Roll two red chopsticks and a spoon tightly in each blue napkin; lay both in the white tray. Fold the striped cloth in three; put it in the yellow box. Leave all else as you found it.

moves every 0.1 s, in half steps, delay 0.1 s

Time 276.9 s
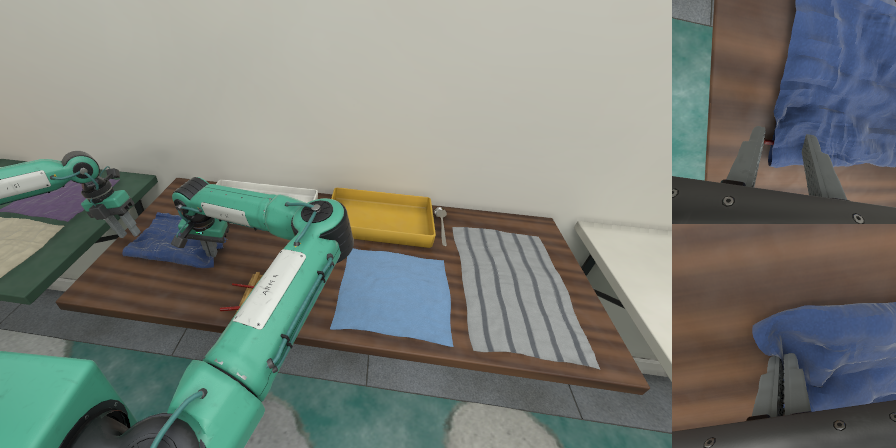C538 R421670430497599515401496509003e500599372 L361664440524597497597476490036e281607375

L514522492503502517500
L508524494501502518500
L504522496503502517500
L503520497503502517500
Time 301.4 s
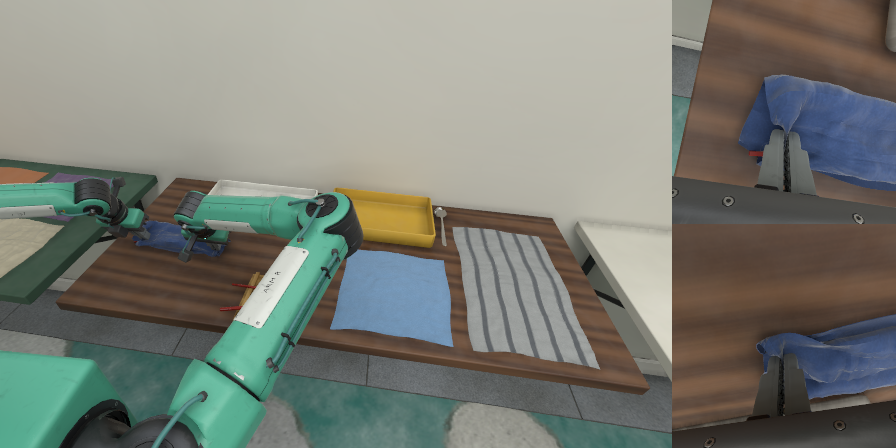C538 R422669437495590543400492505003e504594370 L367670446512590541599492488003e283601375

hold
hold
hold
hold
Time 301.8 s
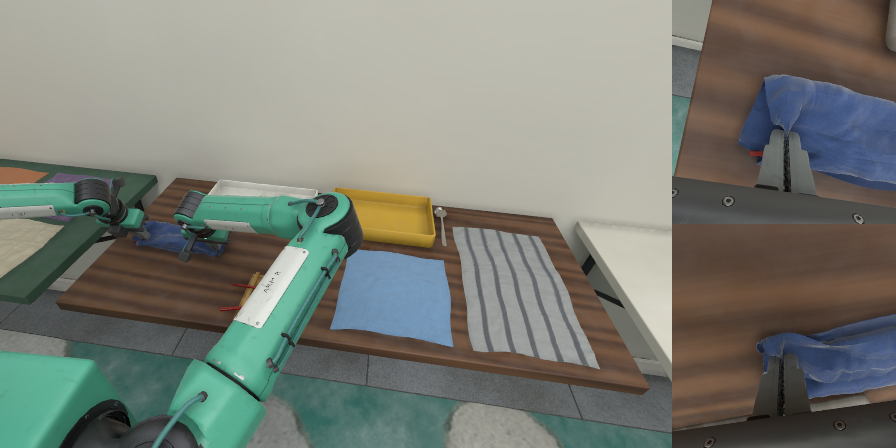C538 R422669437495590543400492504003e504594370 L367670446512590541599492488003e283601375

R500500500
hold
hold
hold
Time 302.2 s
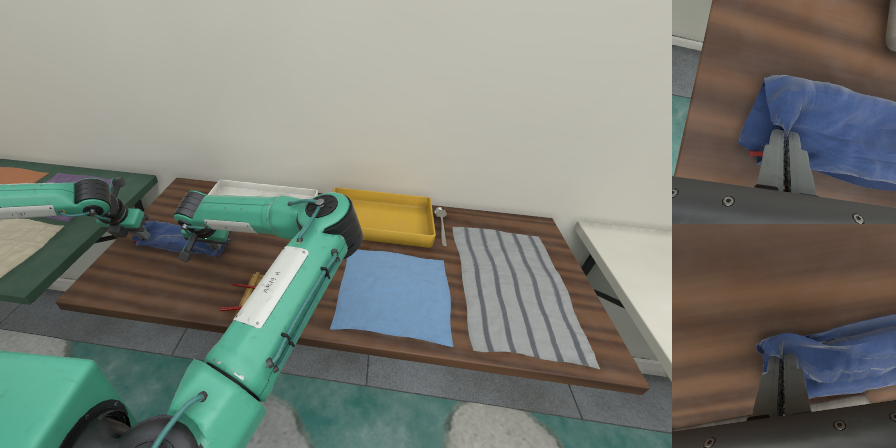C538 R422669437495590543400492504003e503594370 L367670446512590541599492488003e283601375

R503494506490500501500 L500496506490500501500
R503488514479500501500 L500492511479500501500
R504490521475500503500 L503492517475500503500
R501492524473500501500 L503494520475500503500
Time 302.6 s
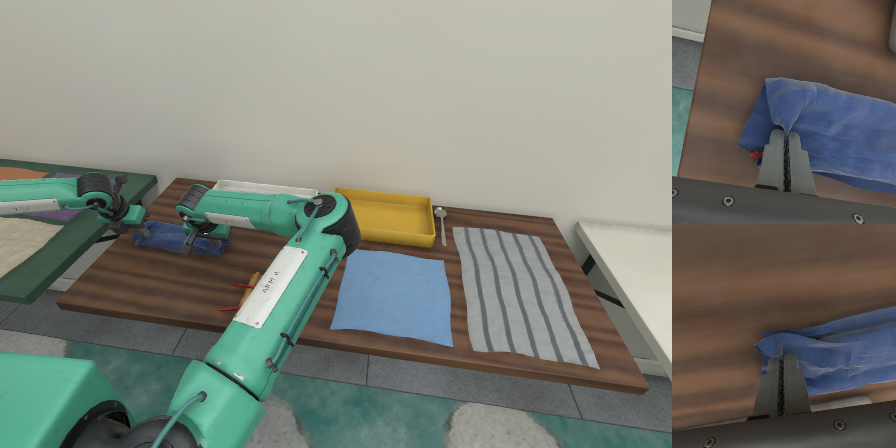C538 R422668439494593536400492505003e502595371 L367669447512593534599492489003e285601377

R503494525473500501500 L503494520475500503500
R501496527473500501500 L501496521473500504500
R504500530475500500500 L504498524475500506500
R503502531477500500500 L504500527477500506500
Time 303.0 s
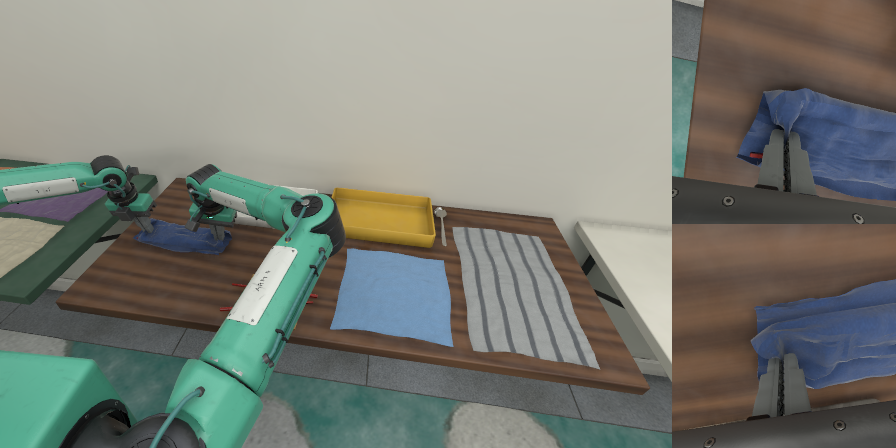C538 R423667445493599516401492507003e495598374 L367669452509599514599492491003e294602382

R503502531480500500500 L503500525482500504500
R503504528483500500500 L503500525484500501500
R501502527487500501500 L503502523486500503500
R503504525489500500500 L503502523487500501500
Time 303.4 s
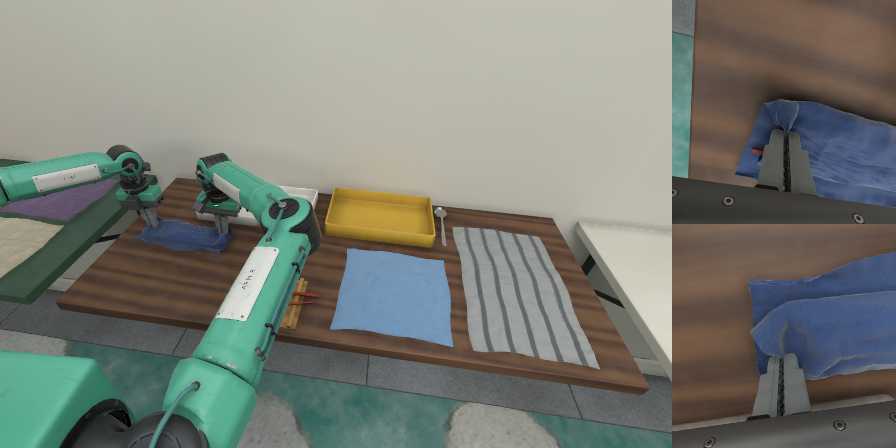C538 R423668452493600499401493508003e484603379 L368669458507600497599493492003e307605387

R503504523492500500500 L504502521492498500500
R501504518494500500500 L501504518496498501500
R503502508497500500500 L500502508499500501500
R501498501 L500498500
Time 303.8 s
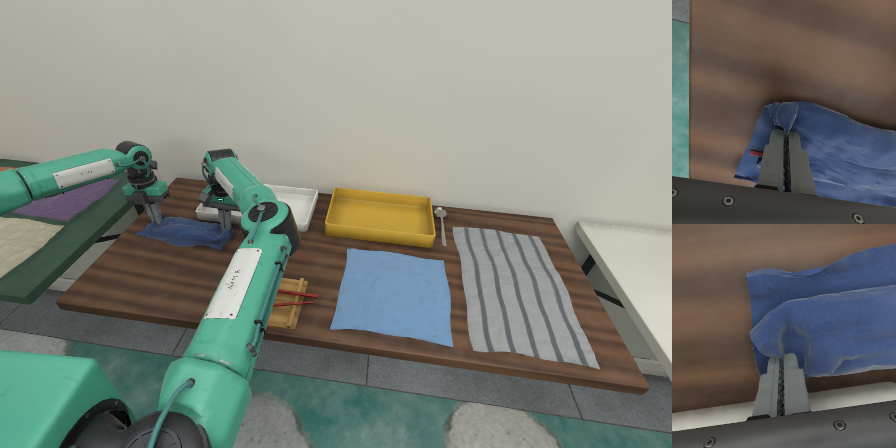C538 R424670458492599491401493508003e473607381 L368671463506599490600493493003e316607389

L501496496500500500500
hold
L501498499
hold
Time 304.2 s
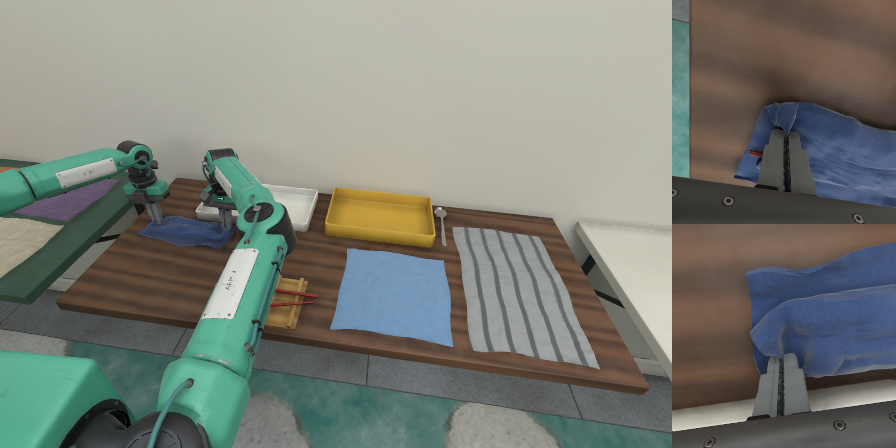C538 R424670458492599491401493508003e473608381 L368670463506599489599493493003e317608389

R501498496500500500513 L500498497500500500513
L500498497
R500498497
hold
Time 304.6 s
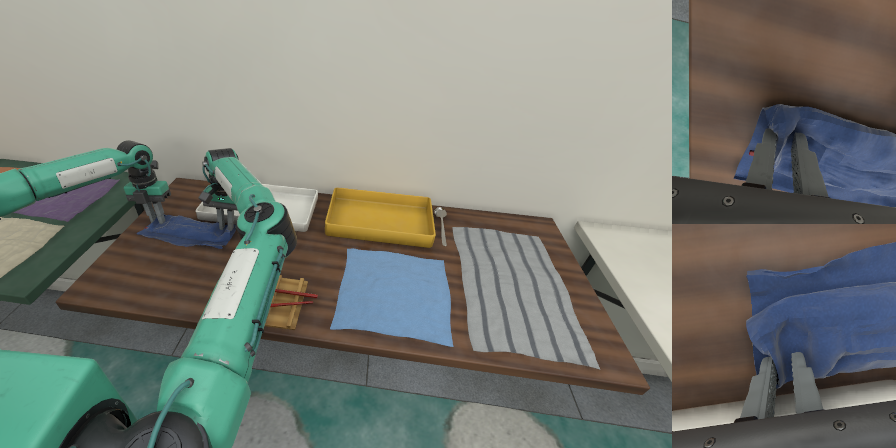C538 R424670458492599491401493509016e473608381 L368671464506599489599493493016e317608389

R500488497 L500488497
R501468496 L500468497
R503458494499508501491 L500458494500494500492
R501466490499524504500 L499466493499480499491
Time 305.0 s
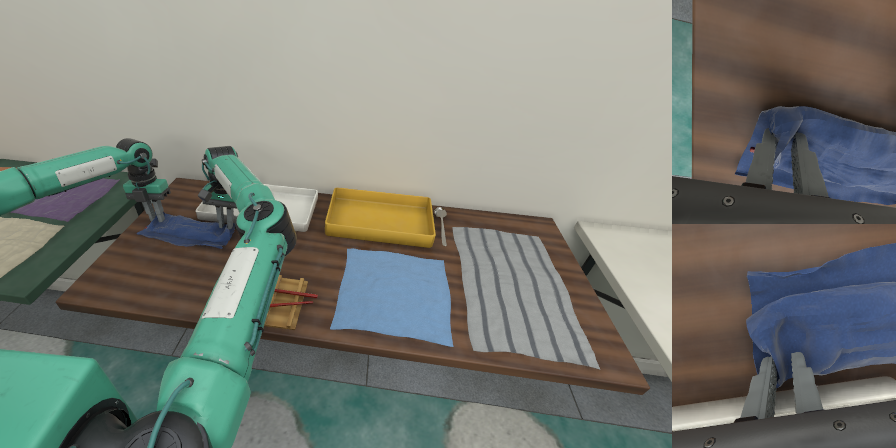C538 R424667458492599491401493508016e473606381 L368668464506599489599493493016e317606389

R500476486499534504500 L497480492496470496500e493490496
R499480484499536504500 L497484489496466496500
R496482482500536506500 L497482486499466496500
R493486479499538507500 L497484483497468494500
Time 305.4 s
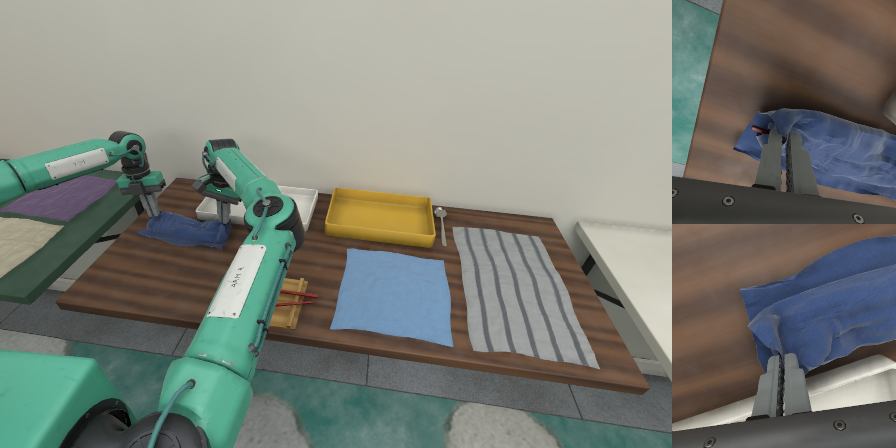C538 R423661456487599492405490530003e478603380 L368662462511599489599491513006e314603388

R492490477497538506500e523492494 L497486483497468494500
R490492479497536506500e520490494 L499488482496466496500
R489492480499536504500 L499490479496466496500
R487494479499538504500 L501492479499466496500
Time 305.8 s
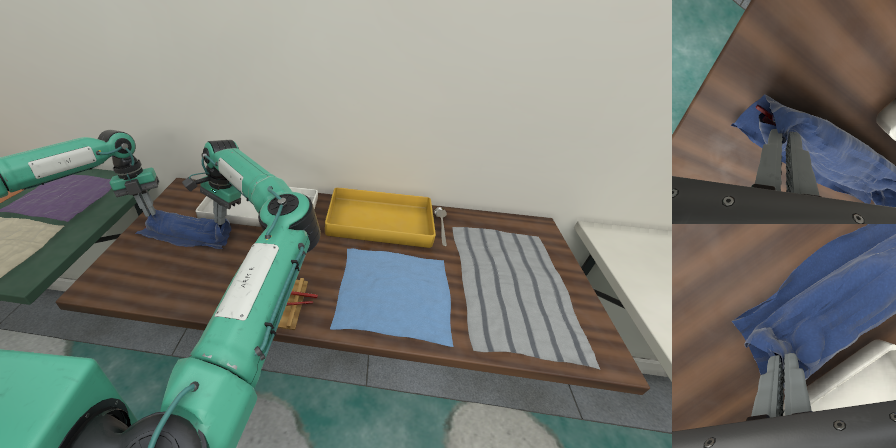C538 R422659452481598495418487556003e485600378 L367660459517598490592488538006e307601386

R487496479499538507500 L500496480499466496500
R486498480499536507500 L503498480496468496500
R484500482499536504500 L503500480496468496500
R484500482499538504500 L504502482497466494500
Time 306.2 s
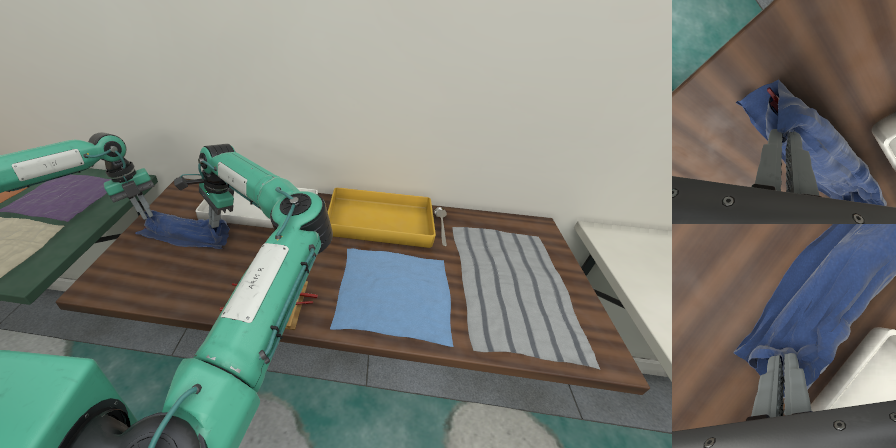C538 R419658448476597500438485577003e491598376 L368659455522597494578486560005e300600384

R484502482497538506500 L504504482497466494500
R486506483497536506500 L507504482496466496500
R483508486499536507500e503492497 L510506484497468497500
R483508489500538506500e500488497 L510510487499468496500
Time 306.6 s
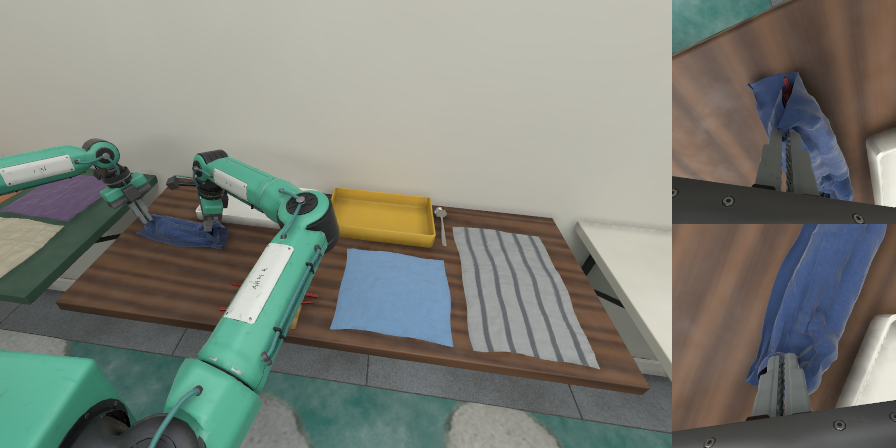C538 R415659445474596506464485592003e494597374 L369660451527596498559485579005e294600381

R486508489499538504500 L509510489497466494500
R484510490497536506500 L510512490496466496500
R484514493499536504500 L511514494497466497500e499498499
R486516497500538506500 L513512496499468496500e501498501
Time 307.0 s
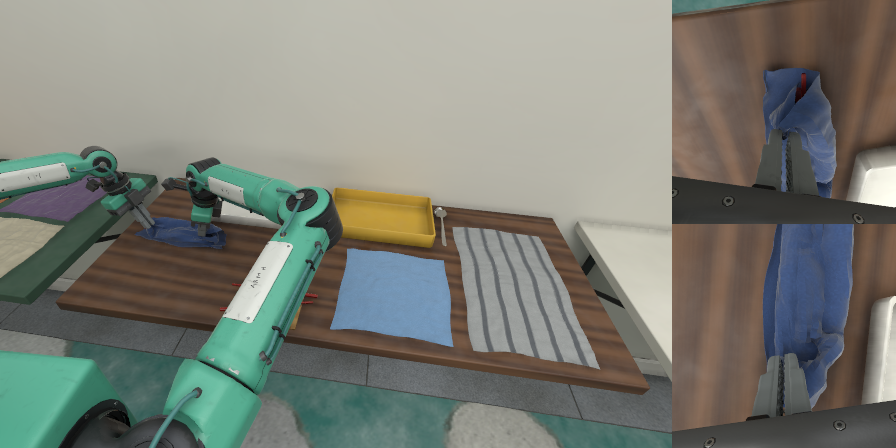C538 R411662443472595512492485599003e495594374 L371663449530595503536485592005e291601380

R489512497500530506500 L508508497499474496500e500502500
R494504497500514503500 L506504497e506502503
hold
R501498499500500500500 L501498499500500500500
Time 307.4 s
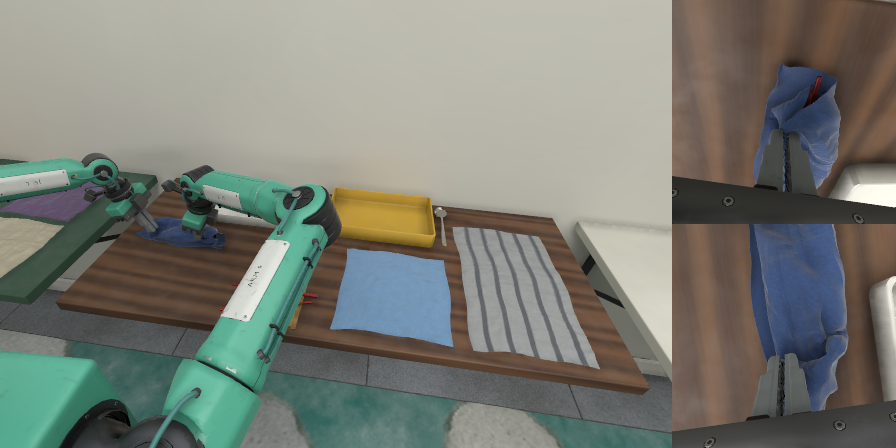C538 R408664442472594518513485598003e494593374 L373665449532595508518486597003e290600379

hold
R504494499501492499500 L497496497501506501500
R510486499501478496500 L493488499503520503500
R514482497501466496500 L492484500501530504500
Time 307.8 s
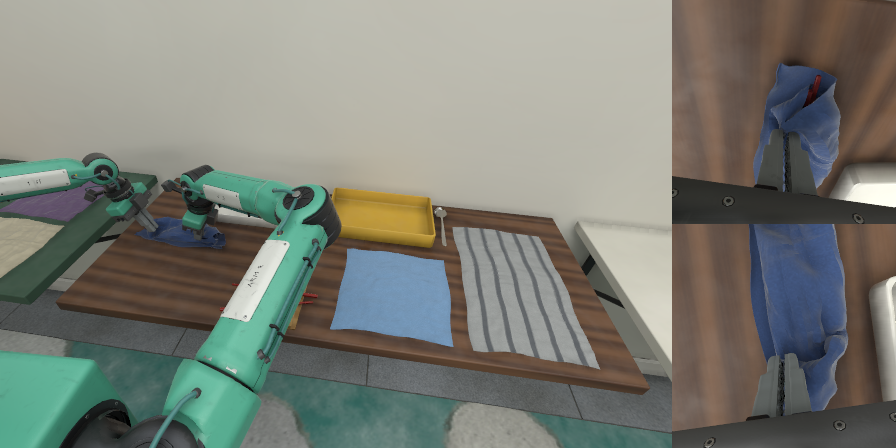C538 R409664443472595517511485598003e494593374 L373665449531595507520486597003e290600379

R516482499501462496500 L492484500501534504500
R518484504500464494500 L492484503504534504500
R518486507500464494500 L489484506504534504500
R517488509503462494500 L490484507503534506500
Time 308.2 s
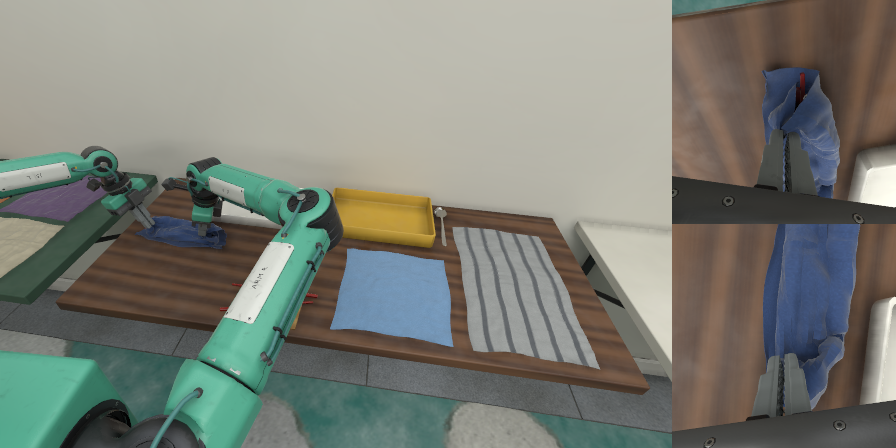C538 R412661443472596511484484597003e495595374 L370662450529596502544485589003e292600380

R517488509501462496500 L493486510503532506500
R518490510501464496500 L496488513504532504500
R517492511503464494500 L494492514504534504500
R516494513503462494500 L496494513503534506500
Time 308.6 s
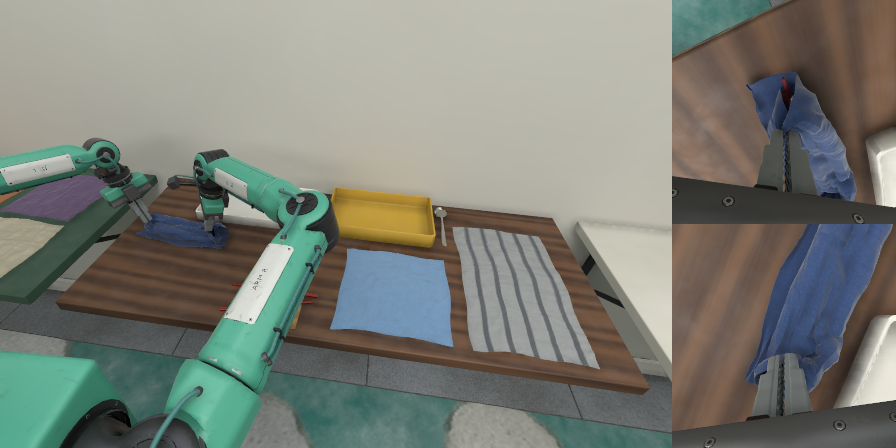C538 R416659446474596504456484588003e493597375 L368659453526597497565485574003e295600382

R516496516503462494500 L497496514503532506500
R516498516501464496500 L497498517504532504500
R514498514501464496500 L500500517504534504500
R516500516503464494500 L501502516503534506500e542502514
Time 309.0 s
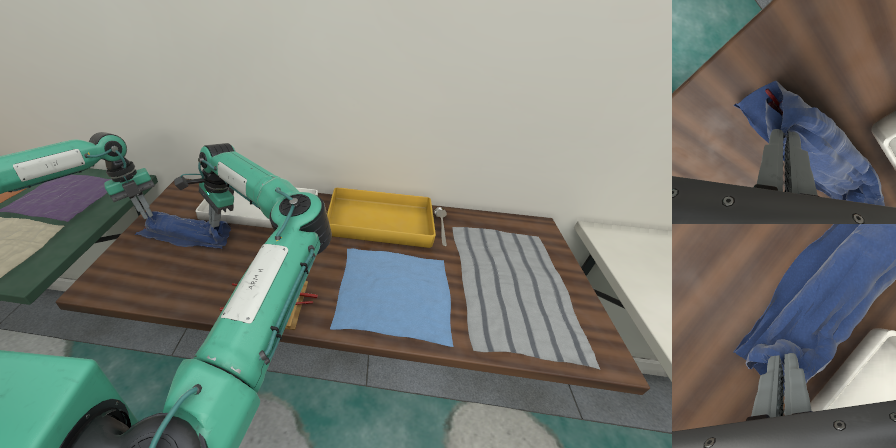C538 R419658449477597499432485572003e489599376 L367659456521597493583486554003e301601384

R514504517503462494500 L501502516503534506500
R511506517503462494500 L501504513504532504500
R511506517501464493500 L501510513504532504500
R510508516501464493500 L503510511503534506500
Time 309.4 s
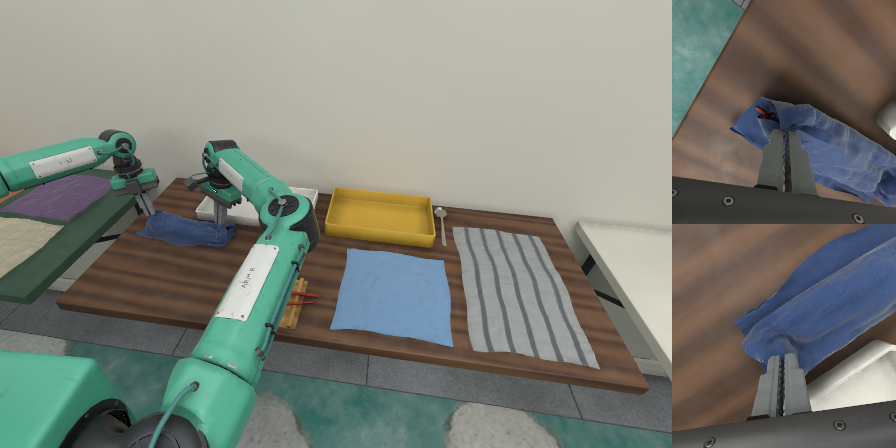C538 R422659453482598494414487549003e484601378 L368660460515598490594488531003e308602387

R507512513503462494500 L504510510503534506500
R506514511501462496500 L504512507504532504500
R501516510501464496500 L504514507504532504500
R499520507501472496500 L501518504503526503500
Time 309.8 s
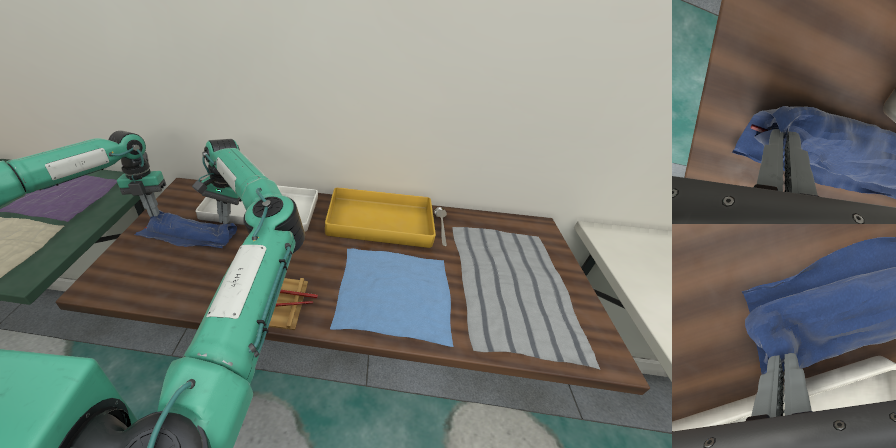C538 R424662457489599491403491522003e476604380 L368663463509599489599491505003e315604389

R500526503503484497500 L503524500501514501500
R501522499 L501522499
R501510496
L500500497
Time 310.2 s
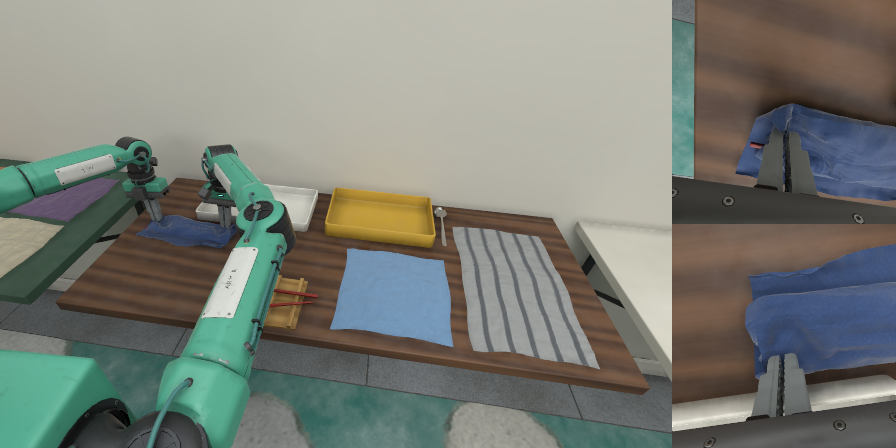C538 R424667459492599491401493508003e472607381 L369668464506599489599493493003e317606389

hold
hold
R501498499500500500527 L500498497500500500527
hold
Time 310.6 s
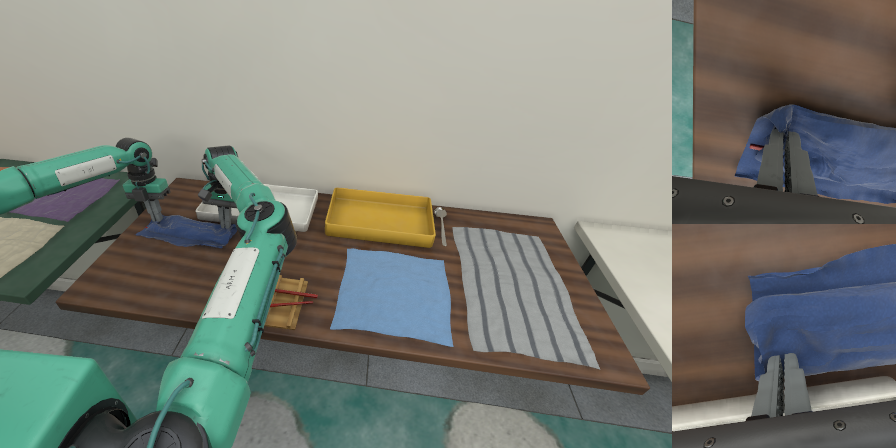C538 R424668458492599491401493508003e473607381 L368669464506599489599493493003e317606389

hold
hold
R500490497 L500490497
R501478496 L500478497
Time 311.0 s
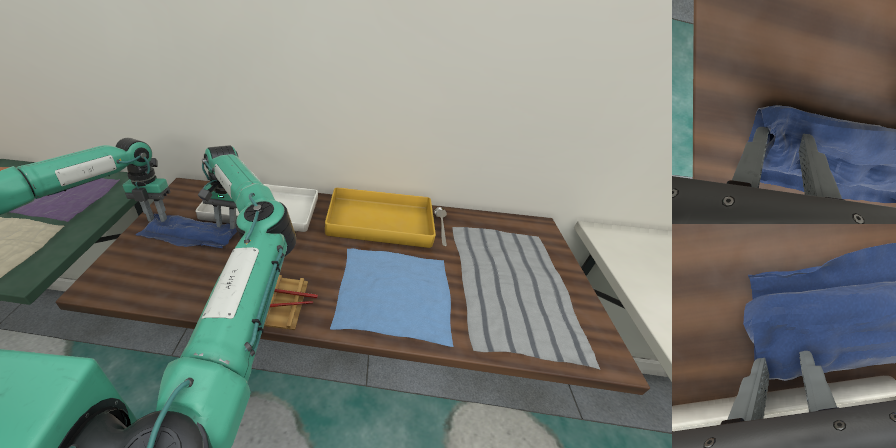C538 R424668459492599491401493508030e472607381 L368669464506599489599493493030e317606389

R501462496 L501462496
R501450496 L501450496
R501452493499508501500 L499452496500494500500
R500466489499524504500e507478496 L497468492499480499500
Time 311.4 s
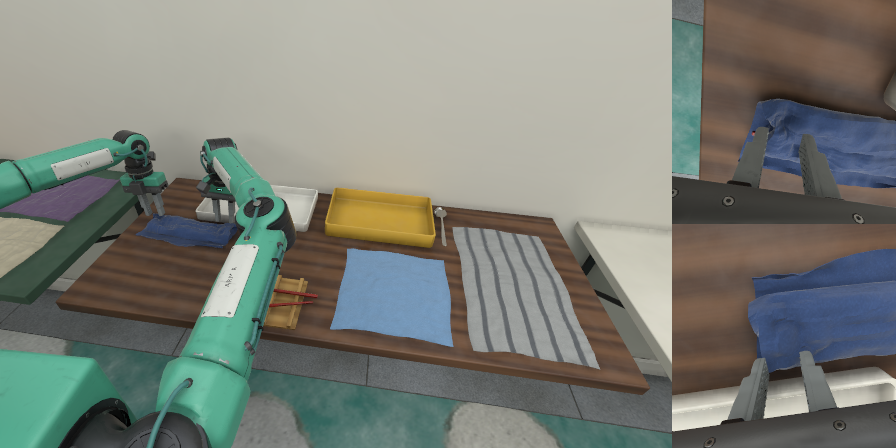C538 R424660458492599491401493508030e473603381 L368661464506599489599493493030e317603389

R500482483499534504500e523486494 L496482487496470496500
R499488479499536504500 L496488484497466494500
R493492476499536504500 L496490482499466496500
R490494476500538506500 L499492479496466496500e479492493
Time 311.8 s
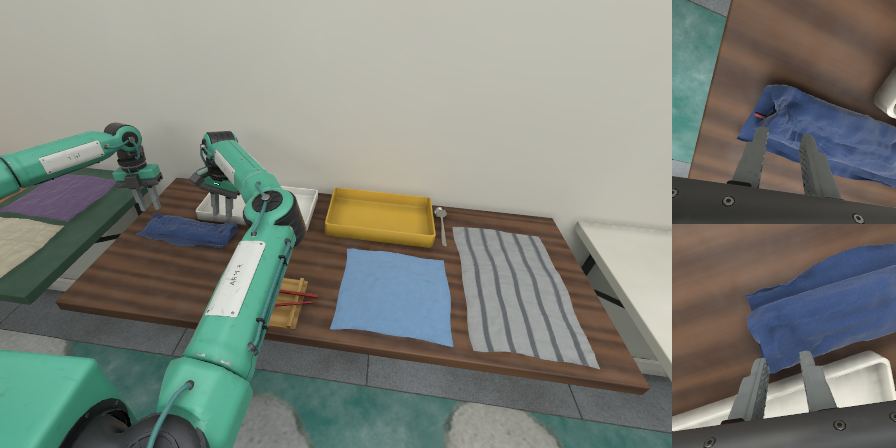C538 R423655455487599492405490530030e479599379 L368657462511599489599490513030e312601388

R489496477499538507500 L499494479496466496500e479494493
R490498479497536506500 L500498480497468494500
R489498480497536506500 L500498480497468494500
R486500480497538506500 L500500480497466497500
